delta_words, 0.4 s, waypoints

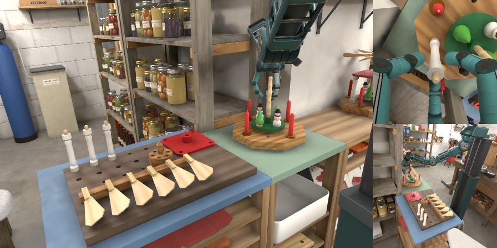R 291 280 966, 0 100 -1, -76 -1 -65, 34, tips 0 -25 152, 22 13 152, -22 13 152. Base. Camera 1213, -2 36 93, 100 6 0

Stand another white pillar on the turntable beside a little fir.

R left 9 up 48 away 1 ccw 2 open 1t500500500i500500500m500500500 B500500500
